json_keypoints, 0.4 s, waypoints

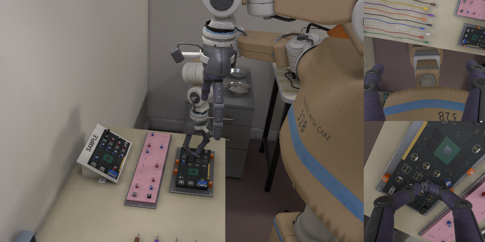R 293 -384 64, 0 0 -100, 93 38 0, 7, tips 0 -11 146, 0 12 146. L 347 8 470, 0 0 -100, 0 -100 0, 126, tips 0 75 146, 0 -74 147. Base. Camera 493 626 848, -12 -83 -54, -99 11 6
{"right": {"points": [292.8, -383.8, 184.2, 280.4, -388.8, 64.2, 305.2, -378.6, 64.2], "thumb": [0.0, -11.5, 145.6], "index": [0.0, 12.0, 146.4]}, "left": {"points": [347.0, 8.0, 590.3, 346.6, -64.7, 470.1, 346.6, 81.4, 470.5], "thumb": [0.0, 74.6, 146.0], "index": [0.0, -74.1, 146.5]}, "base": [0.0, 0.0, 0.000]}

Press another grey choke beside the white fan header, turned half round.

{"right": {"points": [253.1, -377.8, 179.0, 243.5, -375.9, 59.0, 263.1, -379.8, 59.0], "thumb": [0.0, -3.0, 142.0], "index": [0.0, -1.7, 140.6]}, "left": {"points": [347.2, 8.0, 590.2, 346.7, -64.6, 470.0, 346.8, 81.5, 470.5]}}
